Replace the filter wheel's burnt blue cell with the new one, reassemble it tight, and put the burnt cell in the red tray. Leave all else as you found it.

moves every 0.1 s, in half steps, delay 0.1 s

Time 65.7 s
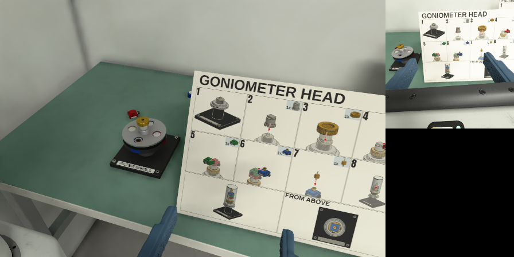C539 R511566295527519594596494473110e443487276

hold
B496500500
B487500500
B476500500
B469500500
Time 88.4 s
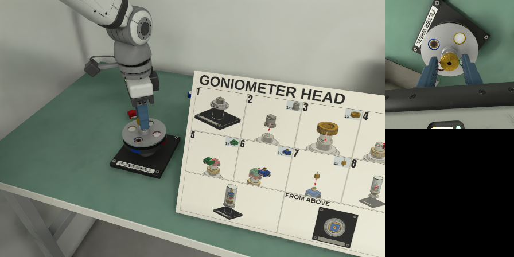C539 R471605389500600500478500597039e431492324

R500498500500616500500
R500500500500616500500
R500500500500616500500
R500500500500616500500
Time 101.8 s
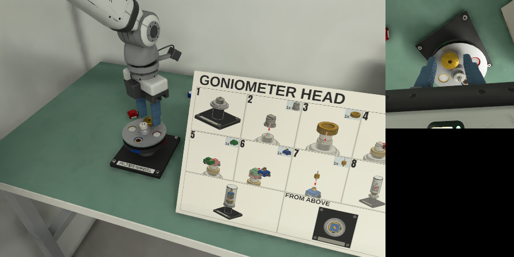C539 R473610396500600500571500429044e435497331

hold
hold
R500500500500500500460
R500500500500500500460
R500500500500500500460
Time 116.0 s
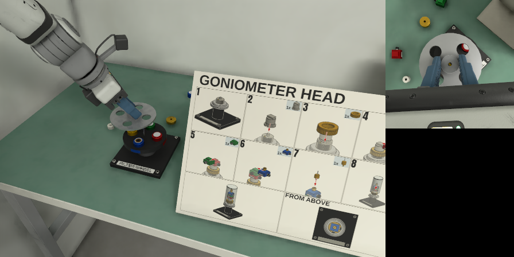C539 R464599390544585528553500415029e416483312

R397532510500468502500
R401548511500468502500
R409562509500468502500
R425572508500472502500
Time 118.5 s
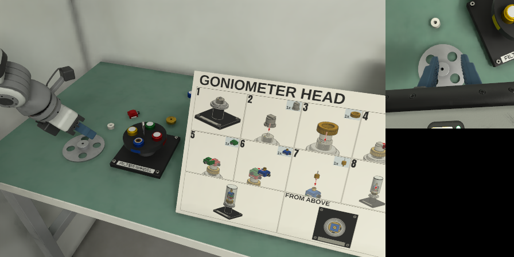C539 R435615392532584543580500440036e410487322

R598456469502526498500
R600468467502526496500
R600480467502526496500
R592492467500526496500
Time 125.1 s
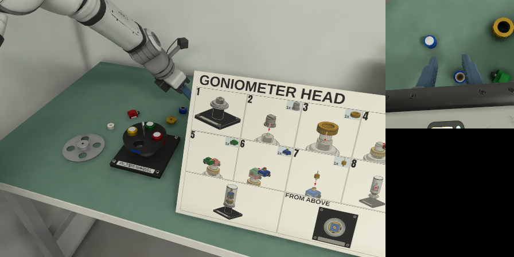C539 R497619445545582536562500422040e439517353

R518508569502498498500
R513516547
R509518525
R504510508
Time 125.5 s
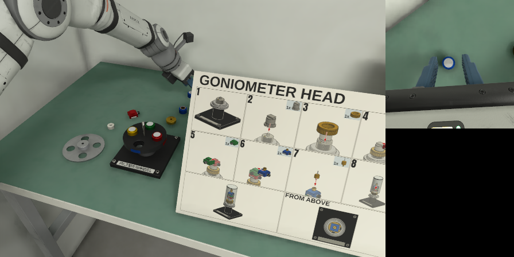C539 R500621458545582537563500423040e441529361

R500502502
hold
hold
R500510500500498500500
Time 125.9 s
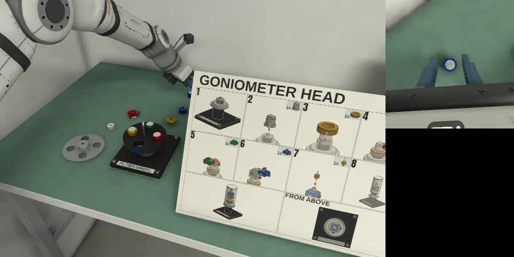C539 R500622459545581537564500423040e441531362

R500518500
R500524500
R498522500
R498512500
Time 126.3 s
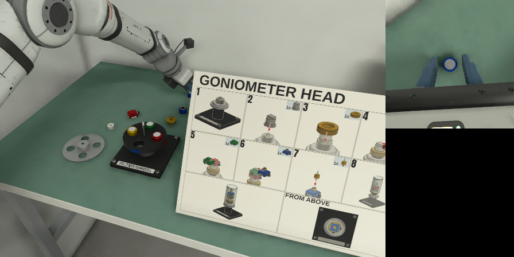C539 R500626459545581537564500423040e442533363

hold
hold
R500500500500500500460
hold
hold
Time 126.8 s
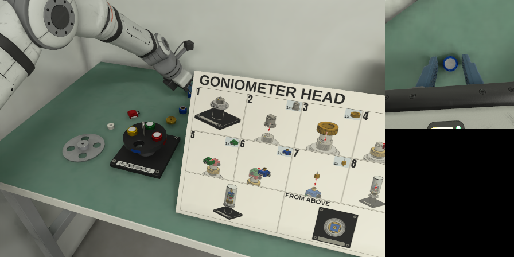C539 R500627459545581537564500423037e442533363

hold
hold
hold
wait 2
R500484498
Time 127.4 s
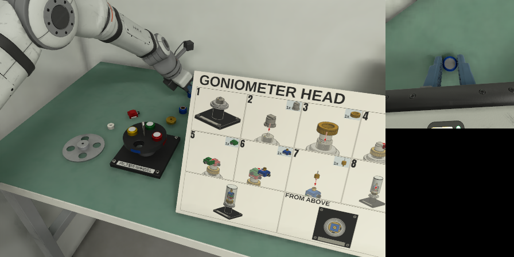C539 R500627459545581537564500423024e442534363

R498464494
R493440482
R488428467
R481424451500502500500
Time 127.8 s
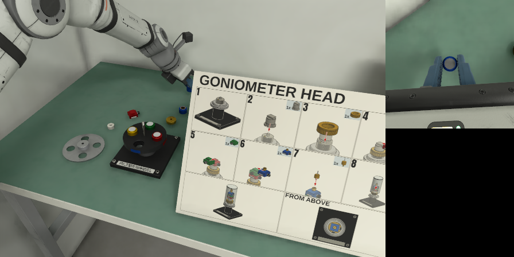C539 R499616455545581538564500423024e440524358

R473428436
R468438424
R466446418500502500500
R467456414
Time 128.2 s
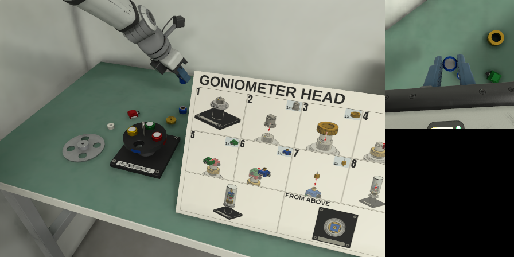C539 R494604442545581538564500423024e436511349

R465462412498502500500
R463470408
R461476408498504502500
R461482406
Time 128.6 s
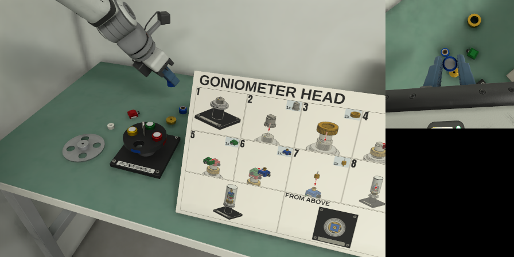C539 R485595420546581537562500422024e427493330

R461488406500504500500
R459496404
R459506406498502500500
R463518406498504502500
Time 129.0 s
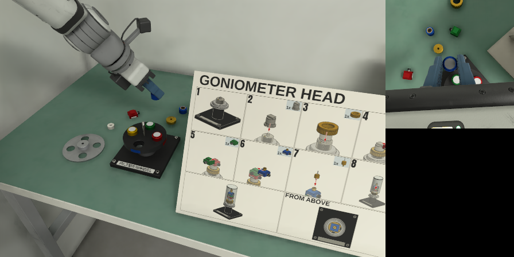C539 R478594402547581536561500420024e422487318

R465532412
R470548426500504500500
R477558447
R486552469
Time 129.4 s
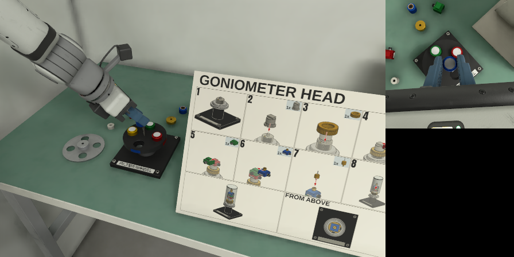C539 R471602384548581535559500419024e418483310

R493540486
R498522494
hold
hold
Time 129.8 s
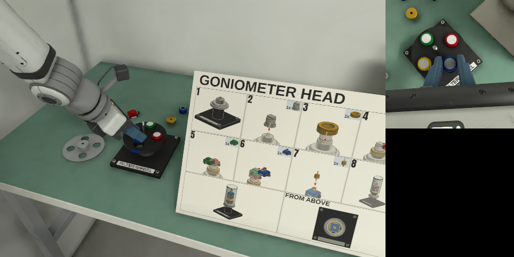C539 R470609381548581534558500419024e420484314

hold
R500500500
R498504500
R498508500498502500500
R500510500
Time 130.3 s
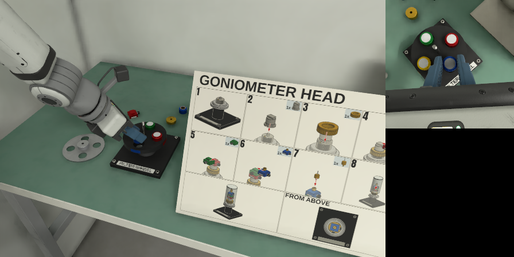C539 R470609381548581534558500419024e420485314

R500510502
R498510500
R498510500
R500512500
